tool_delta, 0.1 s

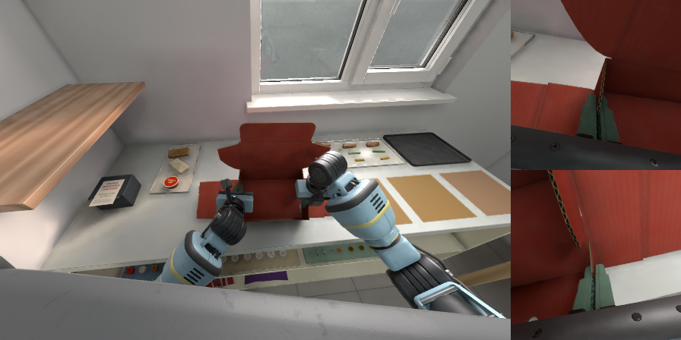R 177 512 330, -2 99 14, 100 2 1, 2. L -59 493 392, 4 38 93, 100 2 -5, 2. Base. Head 5 46. Camera 585, 0 72 69, 100 0 0

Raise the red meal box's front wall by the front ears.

R505499505500490500498 L497501495500512502499 B500500500 E500499
